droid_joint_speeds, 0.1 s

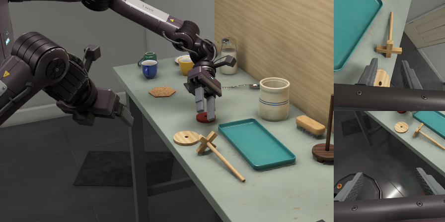R joints -20 51 34 145 -84 4 64, 341 -187 219, 33 62 -71, 89 -46 1, 97. L joints 80 22 -119 44 -17 66 105, 615 69 83, -15 -83 -54, -63 -34 70, 42. Torso joints 705. Camera 345 -1174 695, 12 90 -43, 99 -15 -4

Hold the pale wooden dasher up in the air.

[0.00, 0.00, 0.00, 0.00, 0.00, 0.00, 0.00, 0.12, -0.14, -0.21, 0.06, -0.17, 0.02, -0.08, 0.02, 0.62, 0.000]
